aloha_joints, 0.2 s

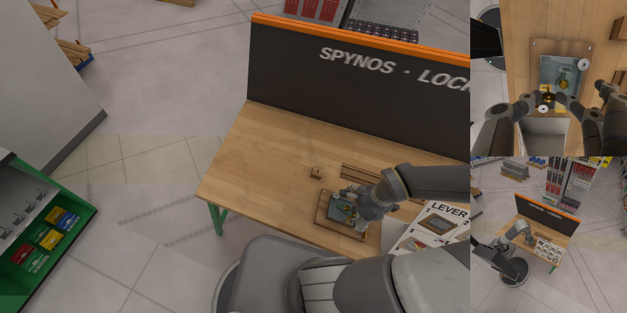R joints 69 35 45 140 -74 31 29, 373 -161 950, 3 -3 -100, 100 -7 3, 23, tips 0 -24 176, 30 94 176, 0 22 178, -30 98 175. Torso joints 880. Base. Head 17 58. Camera 6 177 1735, 51 16 -84, 29 -96 0
[1.203, 0.611, 0.784, 2.437, -1.292, 0.540, 0.512, 0.15, 0.000, -0.024, 0.176, 0.030, 0.094, 0.176, 0.000, 0.022, 0.178, -0.030, 0.098, 0.175, 0.880, 0.000, 0.000, 0.000, 0.297, 1.004]

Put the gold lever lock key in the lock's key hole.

[1.196, 0.613, 0.777, 2.437, -1.300, 0.535, 0.521, 0.05, 0.000, -0.015, 0.173, 0.030, 0.094, 0.176, 0.000, 0.008, 0.174, -0.030, 0.097, 0.176, 0.880, 0.000, 0.000, 0.000, 0.297, 1.003]
